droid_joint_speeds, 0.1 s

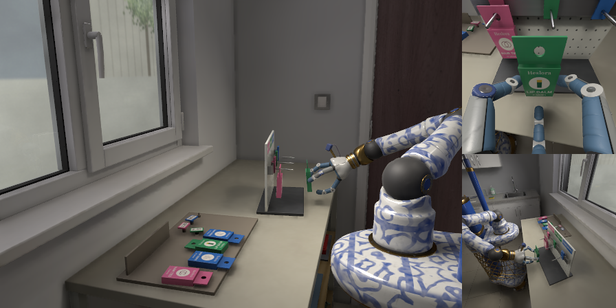R joints 128 69 68 102 -1 38 28, 333 -432 941, 85 14 -51, -11 -90 -43, 64, tips 0 -37 147, 33 20 147, -39 22 146. Torso joints 528. Base. Camera 174 983 1351, 32 -92 -21, -95 -33 -2

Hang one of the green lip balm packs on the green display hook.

[-0.20, 0.34, 0.04, -0.27, 0.06, 0.02, -0.15, 0.65, 0.000, 0.000, 0.000, 0.000, 0.000, 0.000, 0.000, 0.000, 0.000, 0.000, 0.000, 0.000, 0.00]
